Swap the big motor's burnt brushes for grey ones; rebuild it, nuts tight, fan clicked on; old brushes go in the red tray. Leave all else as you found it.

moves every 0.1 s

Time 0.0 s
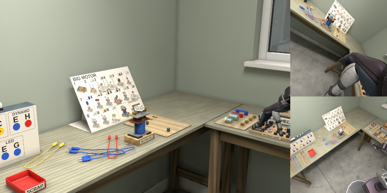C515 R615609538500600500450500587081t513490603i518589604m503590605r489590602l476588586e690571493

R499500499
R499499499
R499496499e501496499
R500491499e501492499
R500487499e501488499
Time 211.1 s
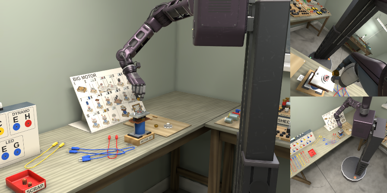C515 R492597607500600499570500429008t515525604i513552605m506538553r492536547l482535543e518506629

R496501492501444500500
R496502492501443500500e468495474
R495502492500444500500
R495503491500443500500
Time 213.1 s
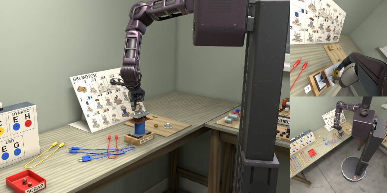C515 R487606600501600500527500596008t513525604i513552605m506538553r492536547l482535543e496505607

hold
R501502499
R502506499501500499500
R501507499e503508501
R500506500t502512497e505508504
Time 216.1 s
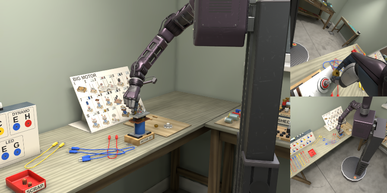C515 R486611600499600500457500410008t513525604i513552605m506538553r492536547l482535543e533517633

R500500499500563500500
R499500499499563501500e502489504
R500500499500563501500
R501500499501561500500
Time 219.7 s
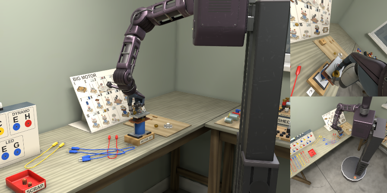C515 R486611601500600500547500588010t513523604i513554606m505536562r492534555l482533550e497511606

R501501498500463500500t500504500i500495499
Rt500502499i501495498
R500500499t500507498i501491497m500500498r500500498l501500499
Rt500511497i502488496m500500497l501500498
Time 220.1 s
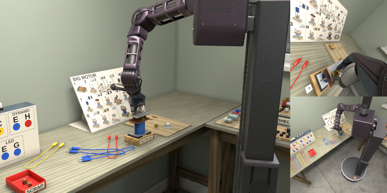C515 R487611601501600500526500597008t513524604i513552605m505536562r492534555l482533549e497511607

Rr500500497
Rm500500497l501500498
R500500499500504501500r500500498l500500498
R500500499500524501500m500500497r500500498l500500498
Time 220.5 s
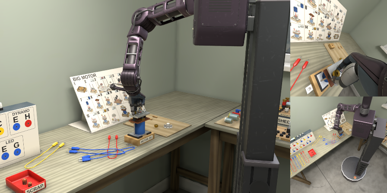C515 R487612601500600500532500595008t513525604i513552605m505536558r492534552l483533546e497512607

R500499499500547500500r500500498l500500498
R500500499500559500500
R500500498500562500500t503510497m500500497r499500498l500501498
R500500498500562500500
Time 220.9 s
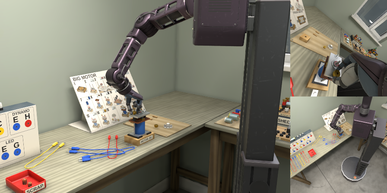C515 R487612600500600500591500541007t511525604i513552605m505536555r492534549l482533544e501516609

R500500499499561500500
R500499499499562500500m500501499r500501498l500501499
R500499499500562500500
R499500499500562500500
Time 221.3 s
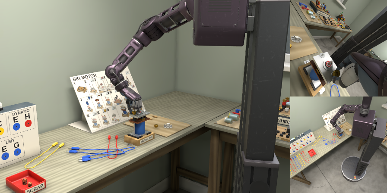C515 R487612600501600500589500455008t512525604i513553605m505537553r491535547l482535543e508521614

R500500499500561501500
R500500500500562501500
R500500500500562501500
R500499500500562501500e538491529
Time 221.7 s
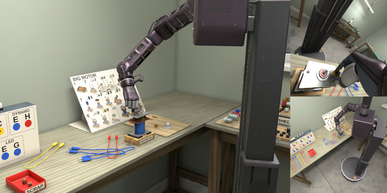C515 R486612600500600500532500405008t513525604i513553605m505537553r492535547l482535543e521521625

R500499500500562501500
R501500499500562501500
R501500499499562501500
R501499499499562501500
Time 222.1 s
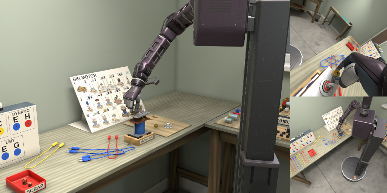C515 R486612601500600500438500421008t513525604i513553605m505537553r492535547l482535543e535516634

R500499498499562501500
R500499498500563501500e500497501
R501500499500562500500
R502500499500562499500
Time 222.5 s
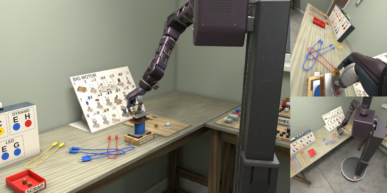C515 R486612601500600499400500499008t513524604i513551605m505537553r492535547l482535543e536515635

R501500499501562499500e490521488
R501500499501562500500
R501500499501559500500e478521480
R502500498501537500500
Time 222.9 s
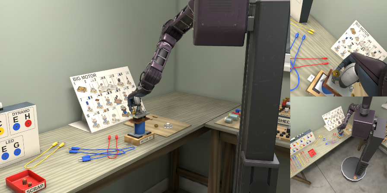C515 R486612601500600500432500573008t513524604i513552605m505537553r492535547l482535543e531524629

R501499498501515500500t502509498i501492498m500500499r500501500
Rt500503499i500497499m500500499
R501498499500496500500t500499500i500501500m500500501r500499500
R500496499500475500500t500496500i500503500m500500501r500499500
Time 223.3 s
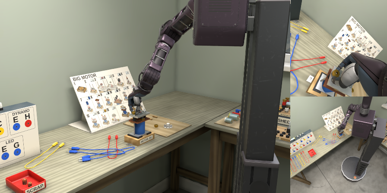C515 R487612600500600500433500574010t513523604i513554605m505537553r492535548l482535543e529525627

R499495499500452500500e515477518
R499495499500440500500e517472520
R500497498500437500500i500503500m500499503r500500502l500499502e516474517
R500498498500437500500m500499506r500499505l500499504
